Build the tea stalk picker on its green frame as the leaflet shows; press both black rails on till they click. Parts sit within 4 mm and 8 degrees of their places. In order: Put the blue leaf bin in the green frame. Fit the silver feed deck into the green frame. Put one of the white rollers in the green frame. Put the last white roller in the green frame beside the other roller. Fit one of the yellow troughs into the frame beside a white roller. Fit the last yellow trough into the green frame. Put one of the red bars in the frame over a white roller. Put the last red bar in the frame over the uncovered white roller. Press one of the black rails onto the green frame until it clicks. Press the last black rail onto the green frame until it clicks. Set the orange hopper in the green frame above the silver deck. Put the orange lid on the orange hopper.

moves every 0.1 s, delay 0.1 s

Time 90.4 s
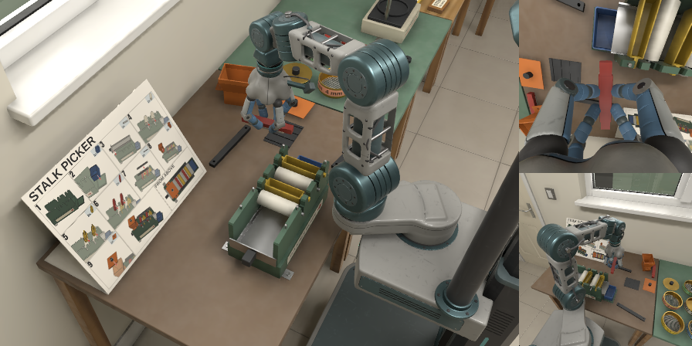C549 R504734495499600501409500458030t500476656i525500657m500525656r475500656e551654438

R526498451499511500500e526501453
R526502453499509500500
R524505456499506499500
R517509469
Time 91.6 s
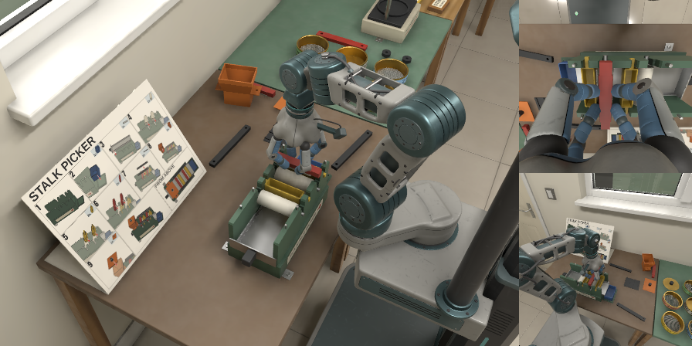C549 R518740468500600500404500471030t500476656i525500657m500525656r475500656e565656416

R501511500i475499487m501477487r522499488
R500509500i475499487m501477487r522499488
R500508501i475499487m501477488r522499489
Ri475499487m502477488r522499489
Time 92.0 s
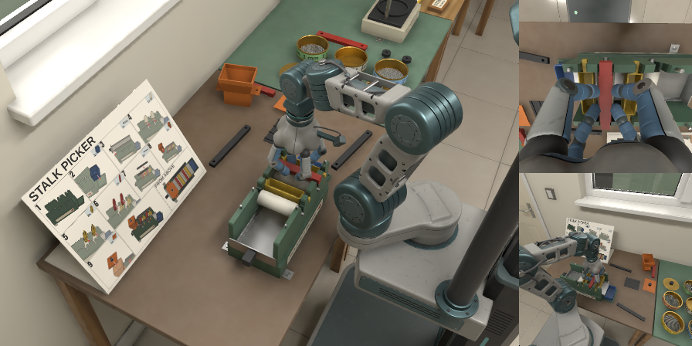C549 R519744468500600500404500470030t500476656i525500657m500525656r475500656e564656417

R500501500i475499487m502477488r522499489
Ri475499486m502477487r522499488
Ri475499486m502477487r522499488
Rt500510496i481499491m501483492r517499492
Rt500503499i493500498m500494498r506500498
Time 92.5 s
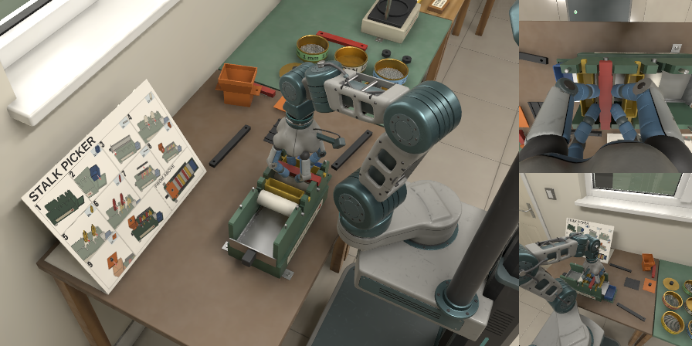C549 R519745468500600500404500470032t500475656i526500657m500526657r474500656e564656417

Rt500499500i501500500m500501500r499500500
Rt500497500i503500500m500503500r497500500
Rt500496500i504500500m500504500r496500500
hold
Rt500498500i503500500
Rt500499500i503500500m500502500r498500500
R500499500t500502501i496500500m500497501r503500501
R500491501i496500500r503500501
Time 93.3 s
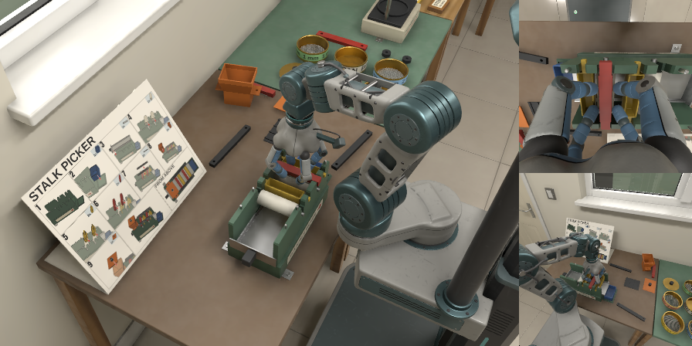C549 R519745468500600500404500470041t500470657i531500657m500530657r470500657e564656417

R498481504t500503501
R492477516500497500500t500504500i496500500m500495500r504500500
R484478530500495500500t500502499i496500499m500495498r504500498
R479482540500494500500t500509496i486500494m500485493r515500494
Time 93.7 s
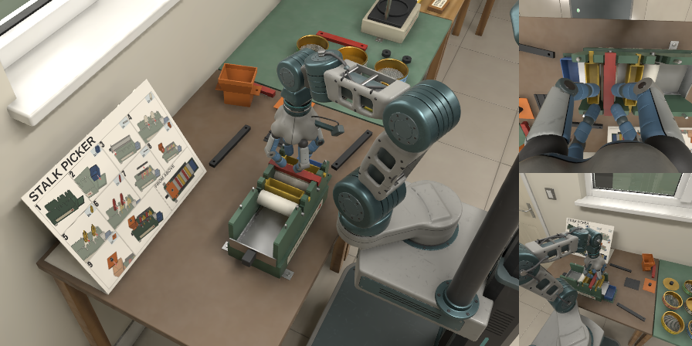C549 R515736475500600500406500467031t500475657i525500657m500525657r475500657e561655422

R476486543500494500500t500502499i497500499m500496498r503500499
R475490544500494500500t500507498i490500496m500489496r510500496
R475494545500495500500t500510495i485500492m500485492r515500492
R475498546500496501500t500498501i501500501m500502502r499500501
